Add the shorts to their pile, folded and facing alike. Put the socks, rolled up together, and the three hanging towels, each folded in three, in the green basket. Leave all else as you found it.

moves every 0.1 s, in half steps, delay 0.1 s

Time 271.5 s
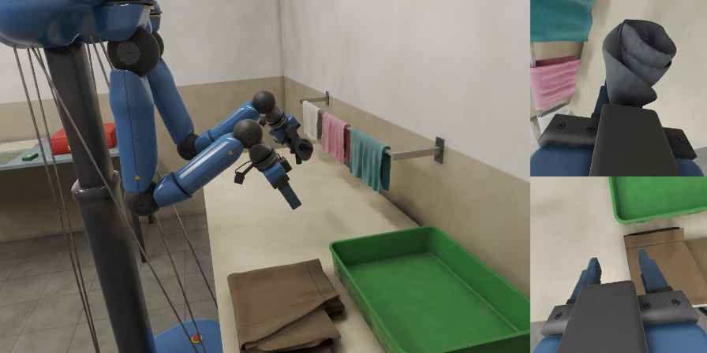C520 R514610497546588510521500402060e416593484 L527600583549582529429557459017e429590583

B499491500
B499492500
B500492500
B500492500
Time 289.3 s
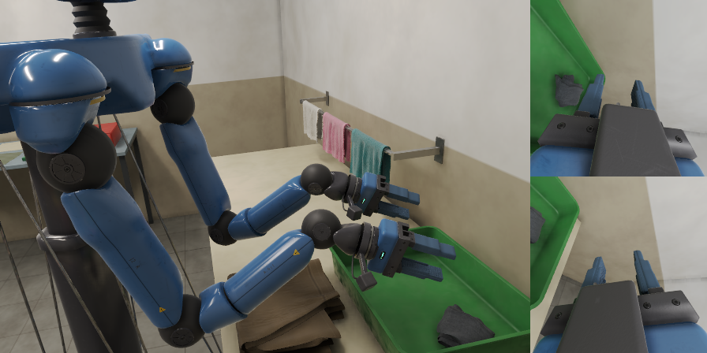C520 R578601403595525480522404482046e454624403 L583599456595529486523410464045e465624493

R520484516487490494500 L522490479467492492500
R520484516485490493500 L524490478467490492500
R520484516485490493500 L526488476467490492500
R518486513487490496500 L524490478471492493500
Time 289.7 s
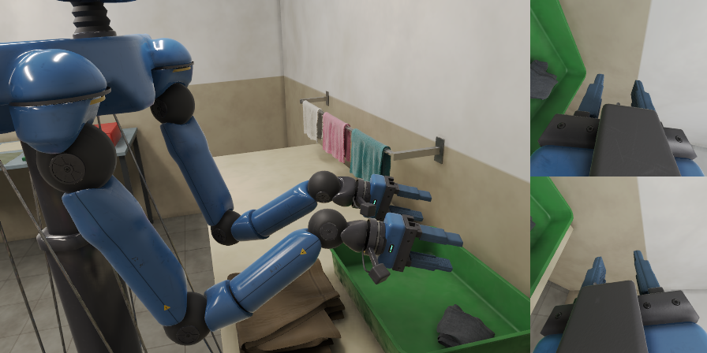C520 R583597407597519485518402494046e456623403 L588597452597521487519402490045e468623491

R511492508 L515494486483496495500
hold
R498498502 L498500500
L498500502500500500500
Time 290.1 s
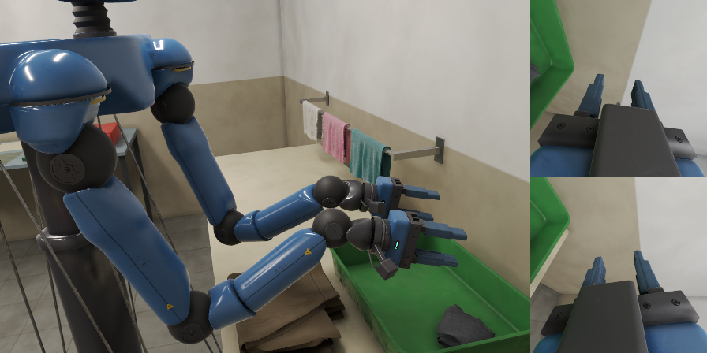C520 R584596408598518487518402498046e457623404 L590596450598517487517402498045e469622490

hold
L500500500
hold
B500502501
B499507504
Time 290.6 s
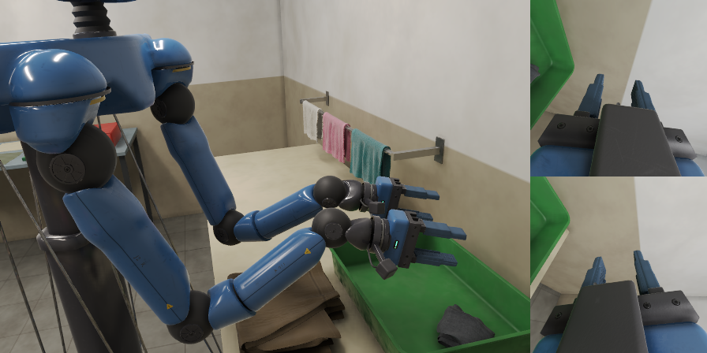C520 R584596408598518487518402497046e457623404 L590596450598517487517402498045e469622490

B497514508
B495522512
B493530516
B492537520
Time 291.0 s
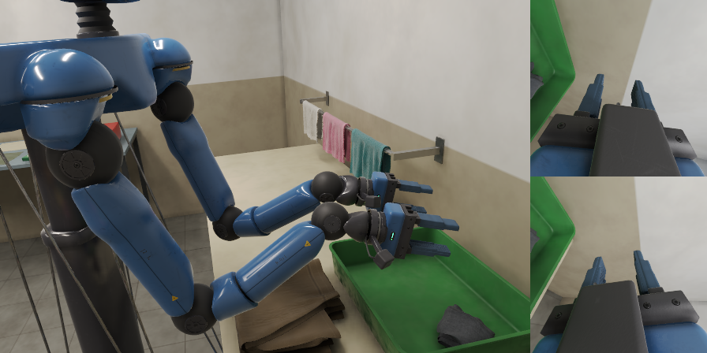C520 R585597422598518491518402498046e458623414 L589596465598518491517402498045e467622501

B491542523
B490545525
B489549527
B488552529
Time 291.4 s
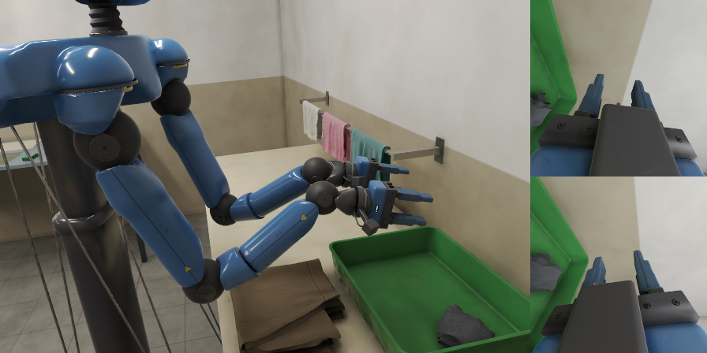C520 R585597457598518498518402499046e459623438 L586597499598518498518402500045e461622525

B488555531
B488556531
B487556531
B487554530
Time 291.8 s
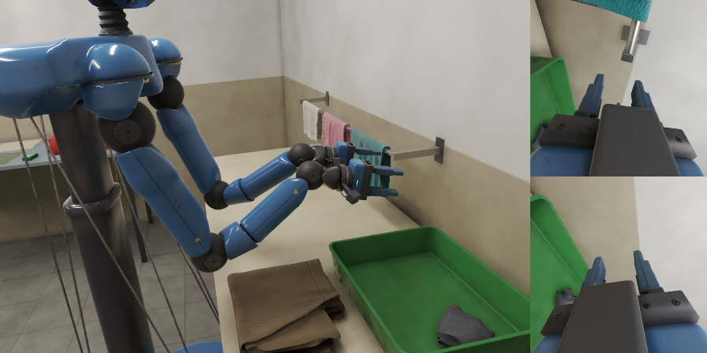C520 R581596499598518507518402501046e457623468 L578597541598518507517402502045e451622555

B488552529
B489549528
B490545526
B492540522
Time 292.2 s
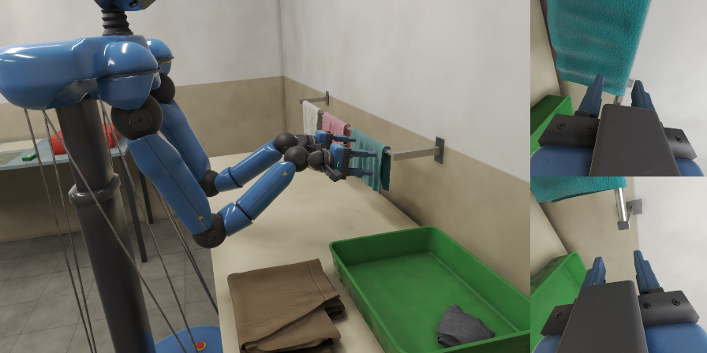C520 R574596535597518516517402503046e453623494 L567596577597517516517402503045e440622580

B493534519
B494528516
B496521512
B497513507
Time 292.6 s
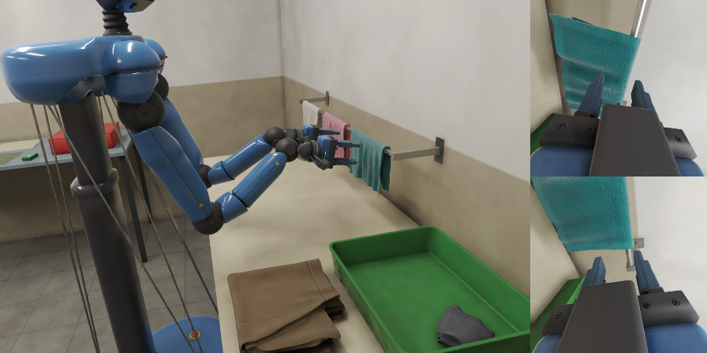C520 R569596557596518521517402504046e450623509 L560596598596517520517402504045e433622594

B499506503
hold
hold
hold
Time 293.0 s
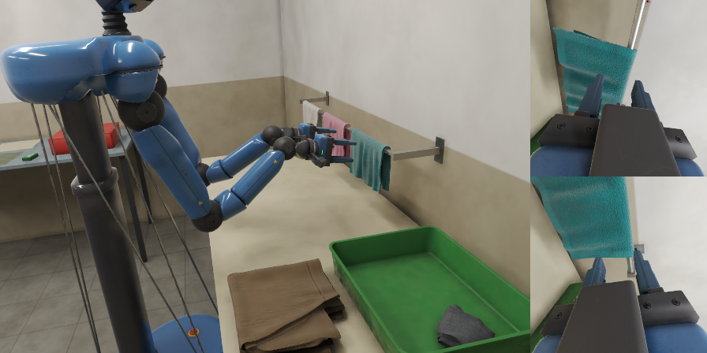C520 R568596558596518521517402504046e450623511 L559596600596517521517402504045e432622596

hold
hold
R526498504498500510515 L525498506498500510516
R556500508495500519531 L554500507497500520533
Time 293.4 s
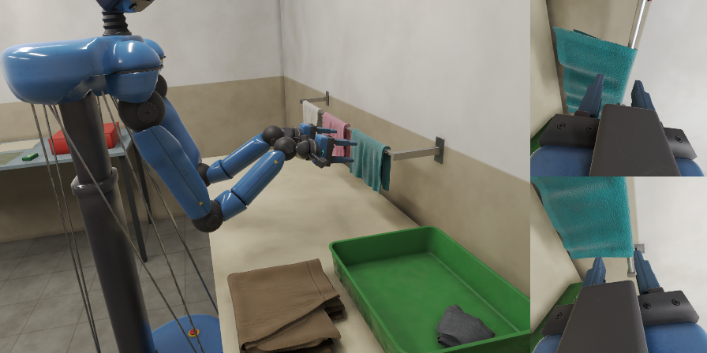C520 R570596559596520521520402504046e453622512 L561596600596520521520402504045e435621596

R566502507494500521500 L564502507494500521500
R557508508494500521540 L557508508494500523540
R543504508494500521529 L543504508496500524535
R530500505496500522500 L530500505497500520500
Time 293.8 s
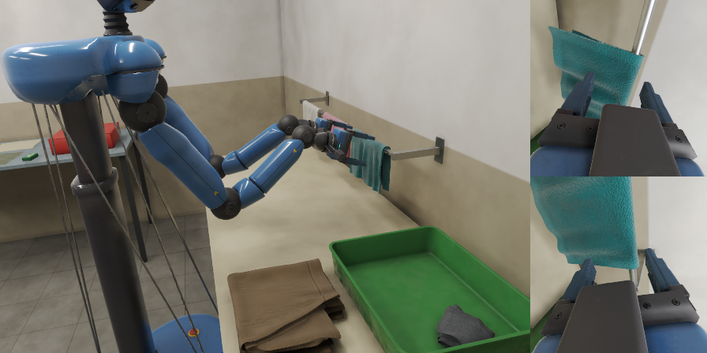C520 R583597560591537520536407508093e466614517 L574598602591537520536407508088e450613596

R522502504 L522502504496500511500
R520506503499500504500 L519506505
R520512503 L519510505
R516516503 L516516503
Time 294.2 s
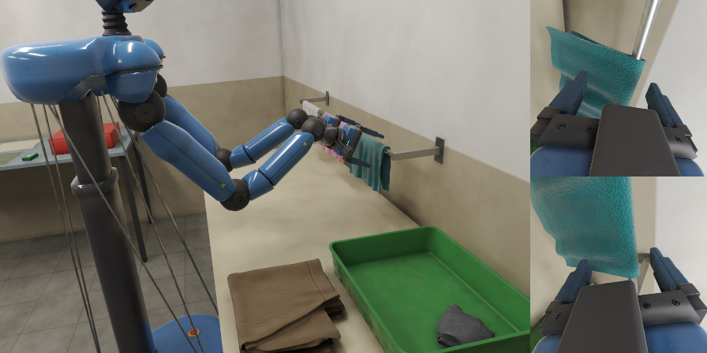C520 R588599561589542519541409509094e472610519 L579599603589542519541409510094e455609596

R511518504 L512520502
R506518503 L506520503
R502512500 L502512502
hold
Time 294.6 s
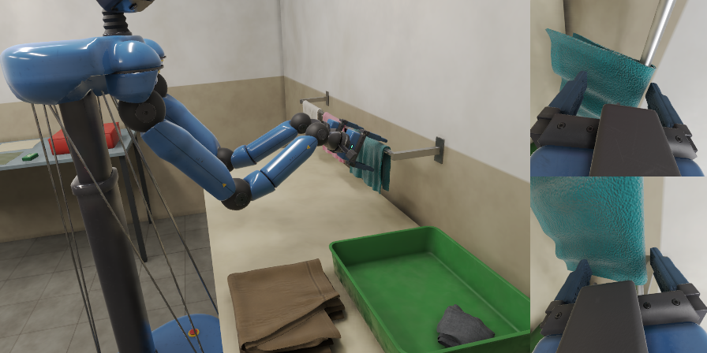C520 R590603562589542519541409509094e472610519 L580603603589542520541409510094e455609597

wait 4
R500498500
hold
R500498498
hold
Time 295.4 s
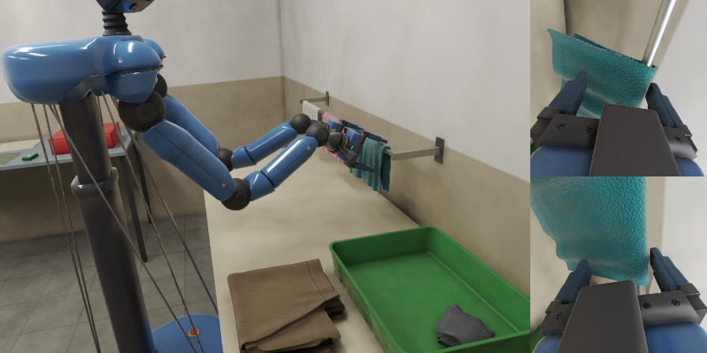C520 R590603562589542519541409509094e472610519 L580603603589542519541409510094e455609597

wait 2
R498500500 L498500500
R496502499 L498502500
R496504499 L498504498
R498504500 L496504497
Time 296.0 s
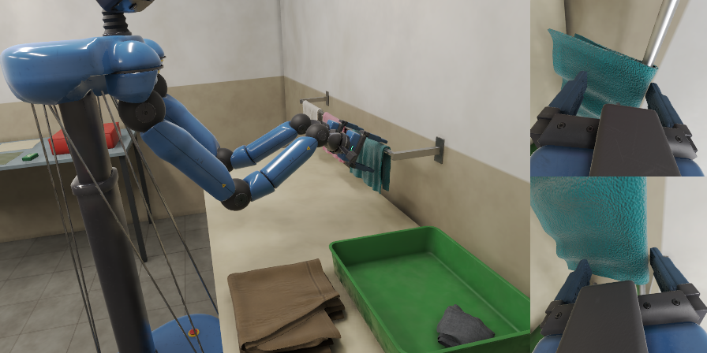C520 R589603561589542519541409509094e471611519 L580603603589542520541409510094e454609597

R498504500 L496504499
R498504500 L498504500
R498504500
R498504500
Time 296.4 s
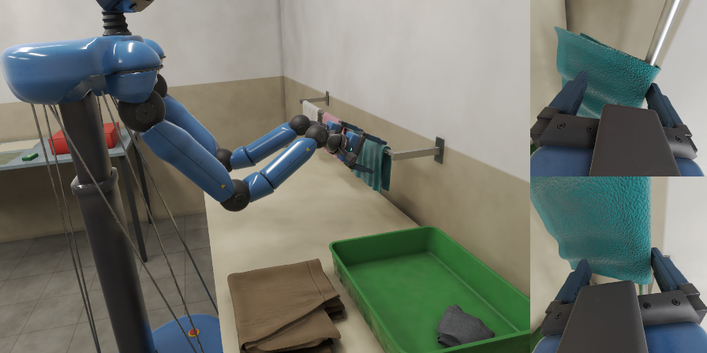C520 R589604561589542519541409509094e471611518 L580604603589542520541409509094e454610596

R500506500 L500504500
R504506503 L504506503
R508508503 L508508503
R510510502 L512510502
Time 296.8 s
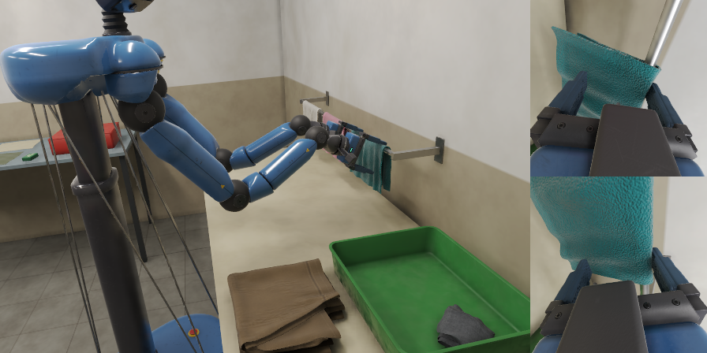C520 R590605562589542519541409509094e471611518 L580604603589541520540409509094e454609597

R514512502 L516512503
R516512503 L517512505
R518514503 L517514505
R520514503 L517514505
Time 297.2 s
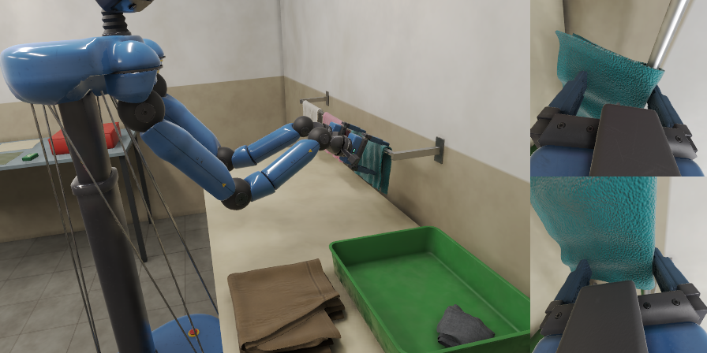C520 R592606562589541520540409509094e473609519 L583606604589541520540409509094e457608597

R519516505 L520514503
R519518505 L522516504
R522518504 L521518506
R522518504 L519518505
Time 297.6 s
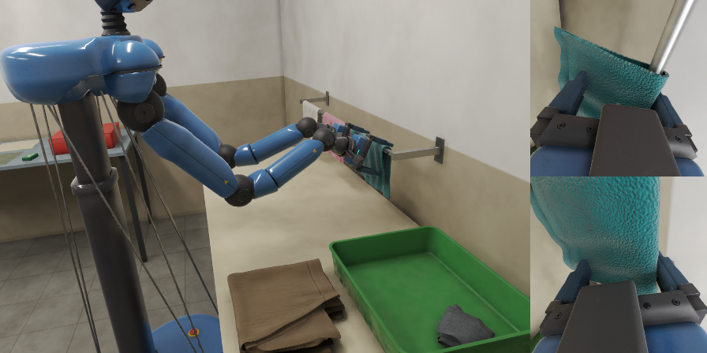C520 R596607563589541520540409509094e476607520 L587607605589541520540409509094e459605597

R518516503 L517516505
R516514503 L517514505
R514512502 L515514505
R512512502 L512512502
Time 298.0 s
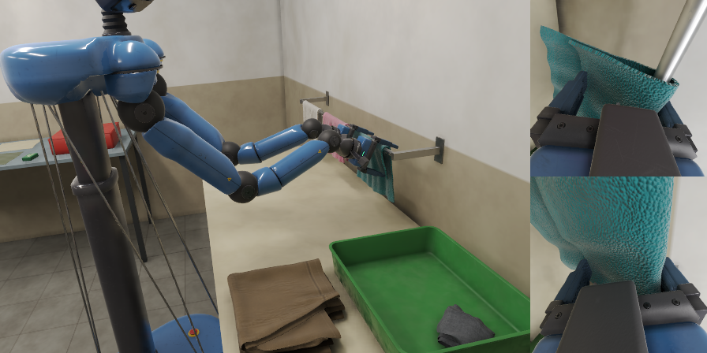C520 R600609564589542520541409509094e478605521 L591609606589542519541409509094e462603598

R510510502 L508508501
R506508501 L506508503
hold
R502506500
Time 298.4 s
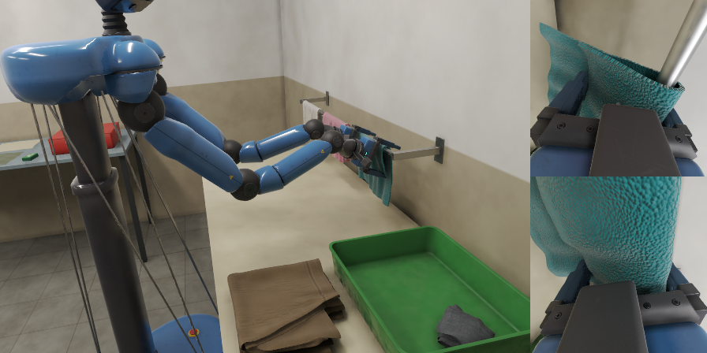C520 R602610564589542520541409509094e479604521 L593609606589542519541409509094e463602598

hold
hold
hold
hold
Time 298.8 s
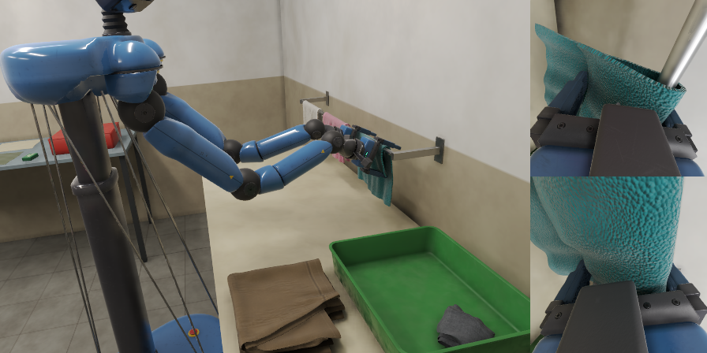C520 R602610564589542520541409509094e479604521 L593609606589542519541409509094e463602598

hold
hold
hold
hold
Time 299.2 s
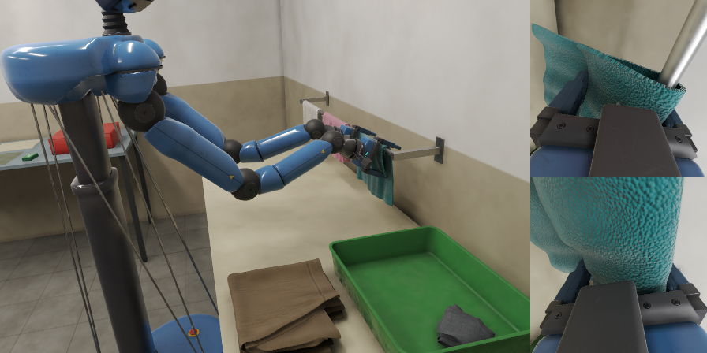C520 R602610564589542520541409509094e479604521 L593609606589542519541409509094e463602598

hold
hold
hold
hold
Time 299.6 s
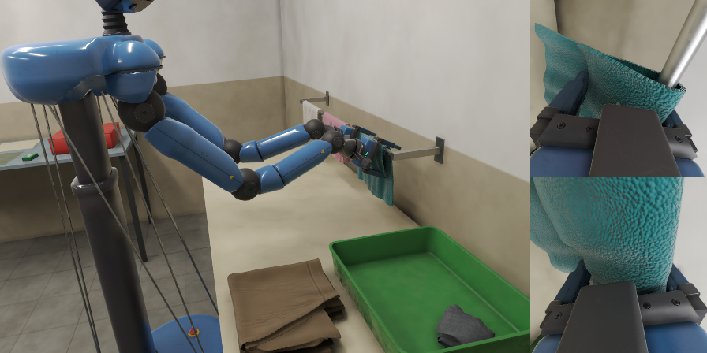C520 R602610564589542520541409509094e479604521 L593609606589542519541409509094e463602598

hold
hold
hold
hold
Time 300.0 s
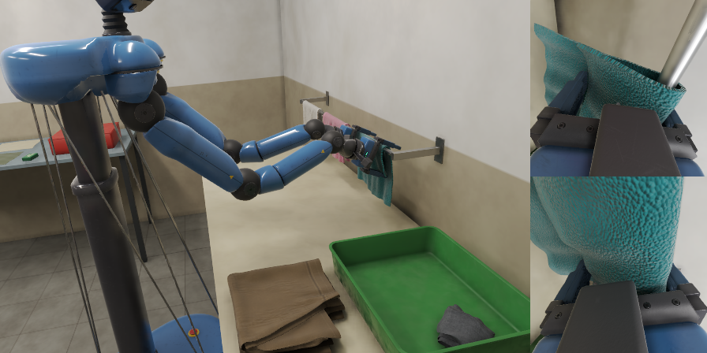C520 R602610564589542520541409509094e479604521 L593609606589542519541409509094e463602598

hold
hold
hold
hold
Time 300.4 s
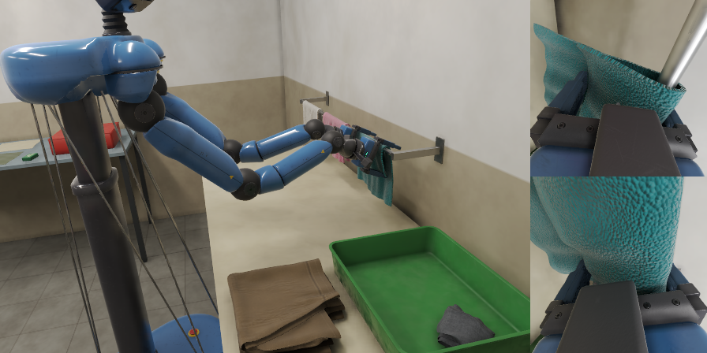C520 R602610564589542520541409509094e479604521 L593609606589542519541409509094e463602598

R500502498 L502502498
R503498496 L503500496502500500500
R501492496 L498496498
R493486495500500498500 L492488497500500498500
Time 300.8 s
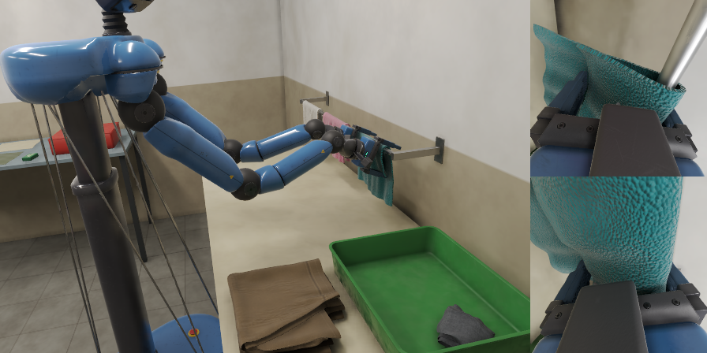C520 R602610564588542519541409509094e479604521 L593609606589542520541409509094e463602597

R477480494501498494500 L477482494501500494500
R461476491501498492494 L463476492501500492493
R457474491502500490500 L459474491501500492500
R463474492502502488490 L461472491504500489490
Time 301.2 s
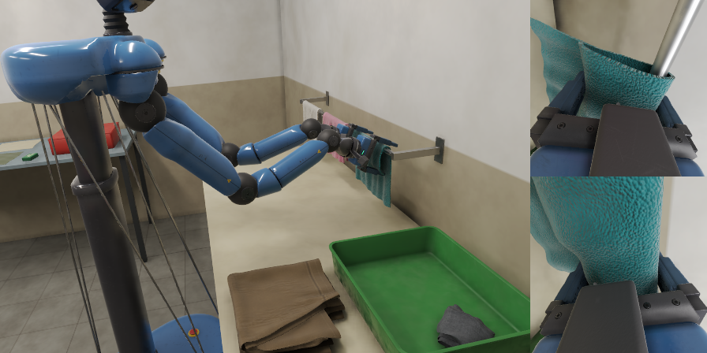C520 R596605562590538520537408509094e473609519 L588606604590539520538408508094e457607597

R468474495502500486485 L467474492504500487500
R470474495502500486490 L473476493502500486490
R480478497502500486490 L483478495502500486478
R490480498502500486490 L490480498502500486490
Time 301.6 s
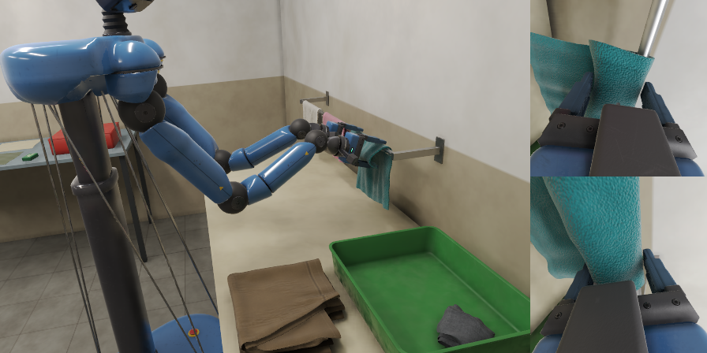C520 R590600561593529521528404507067e467613517 L581600603593529521529404506067e451612596

R498484498504500489490 L496482499504500489490
R500486500504500490476 L500486500504500490478
R500488500501500492500 L500490500502500490500
R500492500501500492500 L500492500501500492500
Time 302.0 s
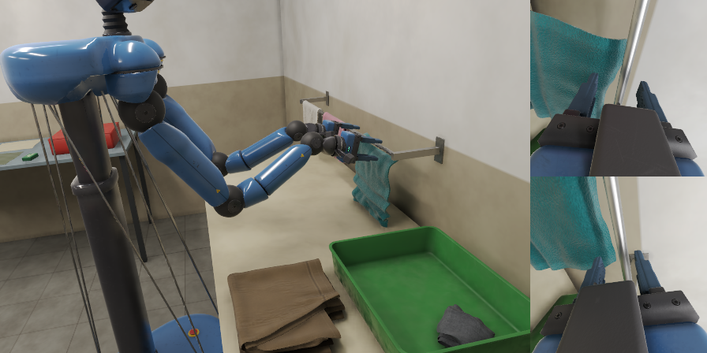C520 R589596561596521521520402505040e466614516 L580596603596521521520402504064e449613596

R502496500 L502494500
R504498501500500498500 L504498501500500498500
R508498501 L508500501
R512502502 L511500504
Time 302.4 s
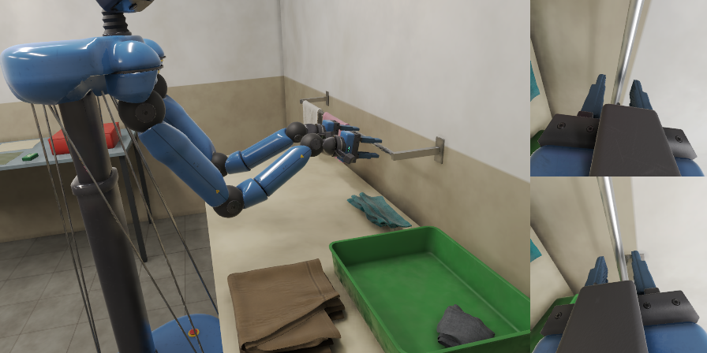C520 R590596561596518521517402504040e466614516 L581596603596518521517402503040e450613596

R516502503 L515502505
R520502503 L519504505
R521504506 L521502506
R519504505 L520504503
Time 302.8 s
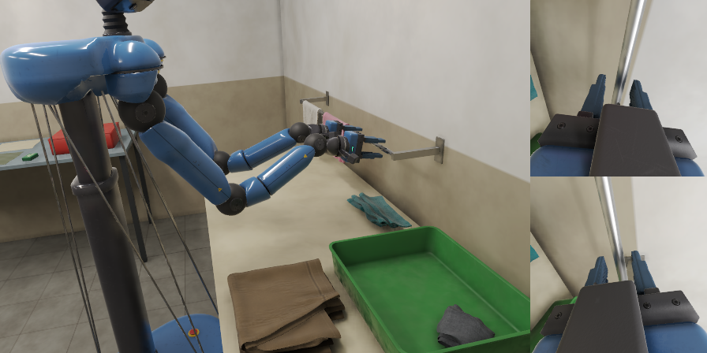C520 R594596562596518521517402504040e469612517 L585596604596518521517402503040e453611596

R512502502 L512504502
hold
hold
hold
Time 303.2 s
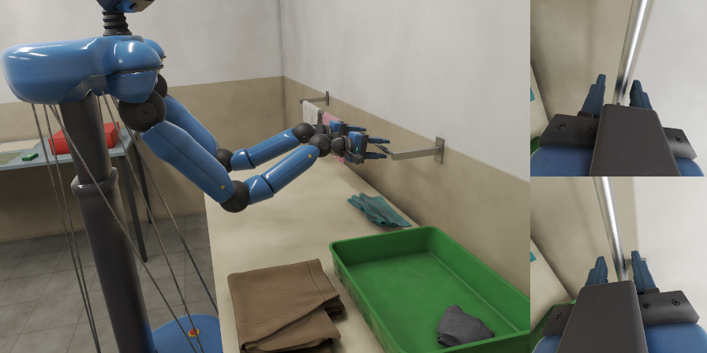C520 R596597562596518521517402504040e470611518 L587597604596518521517402503040e454610597

hold
R461496493500500502500 L461496491500500502500
R425494487499500506500 L423494485497498506500
R422500493498500510500 L420502490496498510500
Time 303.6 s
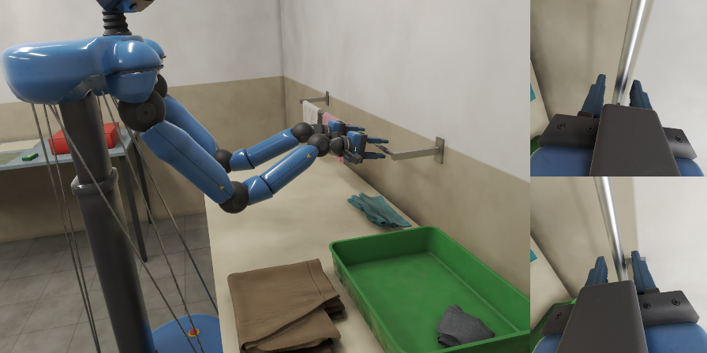C520 R590597561596519521519402505040e465615516 L581597603596519521519402504040e448614596

R437514499497500516500 L436514497497500516500
R452550508496500522500 L452550506496500522500
R463582512493500527500 L464582510493500527500
R474598510493500529500 L474600510493500529500
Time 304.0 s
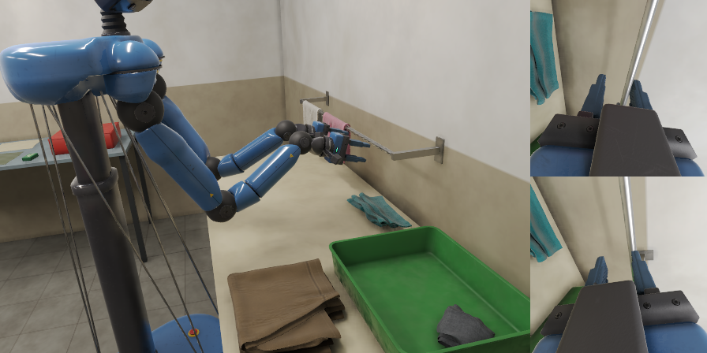C520 R577604562592532521532405507040e459619515 L568604603592532521532405507040e441618597

R481600507495500528500 L481600507493500527500
R487594502496500526500 L489594504494500525500
R496586501494500523500 L498586502496500524500
R506584501494500521500 L504584503496500522500
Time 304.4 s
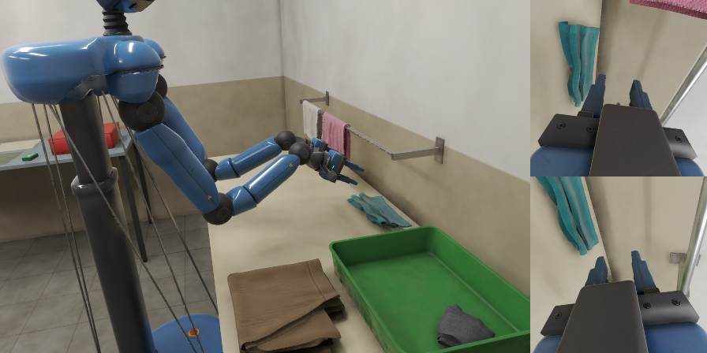C520 R574625563584551519550414511040e458619515 L565625604584551519550414511040e440619598

R510586502497500520500 L510586504495500519500
R516588503497500520500 L516588503495500519500
R520580503495500519500 L520580503497500520500
R512548502496500511500 L514546502498500512500
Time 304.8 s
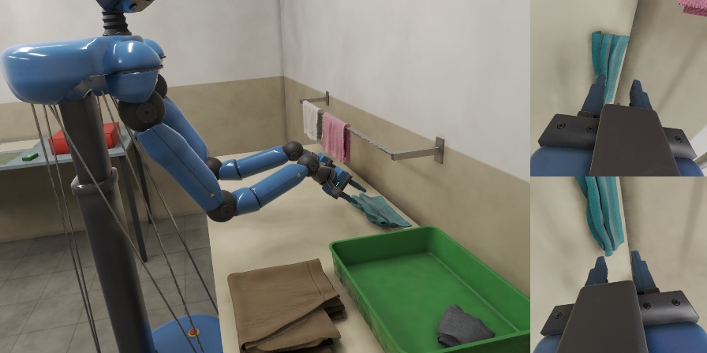C520 R576644564575564517562423514040e463616517 L567644605575564517562423514040e445616598

R504514501499500504500 L502514500
R498498500
hold
L500498500
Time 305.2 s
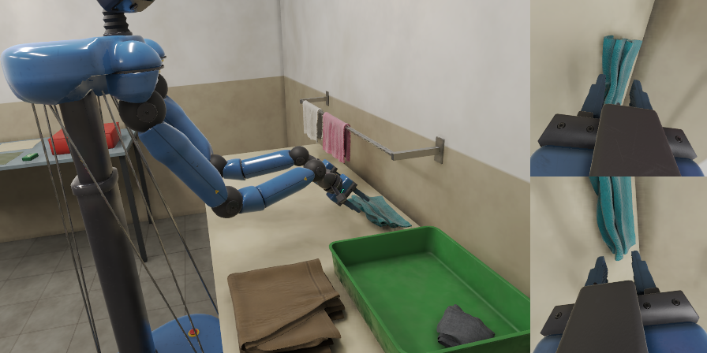C520 R577648564573567516565425514040e464615517 L568648605573566517565425514040e446615598

hold
R502500500
R502500500
hold
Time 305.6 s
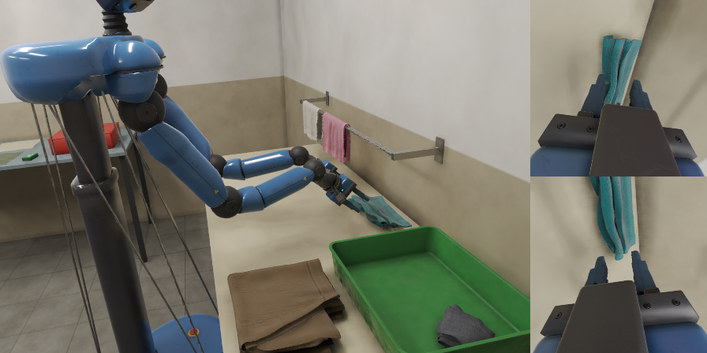C520 R578648564573567516565426514040e464615517 L568648605573567517565425514040e446615598

hold
R508512499501500494497 L511514504501500496497
R518524501502500488495 L523530508502500490495
R522530502502500488500 L529536511502500486500
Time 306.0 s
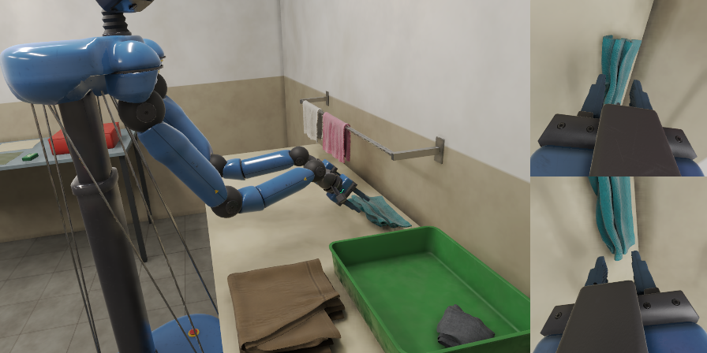C520 R579650564575564516563423514039e464615517 L570650606574565517563424514040e447615599

R522528502502500486497 L529536511502500486497
R522528502504500487500 L527534511502500486500
R518526501504500489500 L523530510502502488500
R510516500501500492500 L513518504501502492500
